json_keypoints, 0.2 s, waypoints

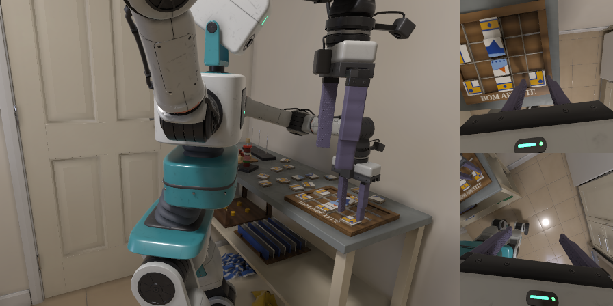R 312 -311 318, 0 0 -100, 0 -100 0, 128. L 486 34 47, 7 5 -100, 59 -81 0, 54. Base. Camera 177 -799 433, -8 96 -26, 100 9 4
{"right": {"points": [312.2, -311.0, 438.3, 312.2, -236.9, 318.3, 312.2, -384.9, 318.2]}, "left": {"points": [477.8, 28.6, 166.7, 508.0, 4.4, 47.3, 464.3, 64.0, 47.0]}, "base": [0.0, 0.0, 0.000]}

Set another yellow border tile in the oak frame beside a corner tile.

{"right": {"points": [312.9, -310.2, 438.2, 312.9, -236.2, 318.2, 312.9, -384.2, 318.2]}, "left": {"points": [455.5, 57.1, 177.5, 486.1, 33.7, 57.9, 441.4, 92.6, 57.8]}}
